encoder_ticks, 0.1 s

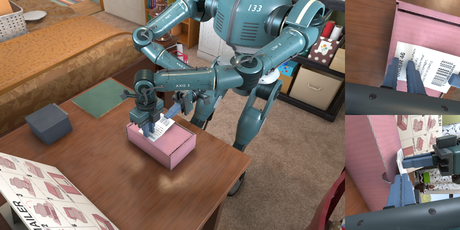R joints 70 15 -117 110 -16 -100 24, 478 -19 86, 98 1 -18, 18 1 98, 1. L joints 81 -5 -83 41 79 -88 -44, 576 -18 83, 0 0 -100, -100 -2 0, 16. Torso joints 379. Base. Camera 969 447 724, -54 -49 -68, -67 74 0
2847,2216,712,3299,1869,910,2322,1,2965,1992,1098,2513,2943,1050,1552,16,379,0,0,2048

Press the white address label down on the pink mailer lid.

2861,2215,708,3307,1882,906,2326,11,2959,1987,1097,2500,2941,1055,1545,16,378,0,0,2048
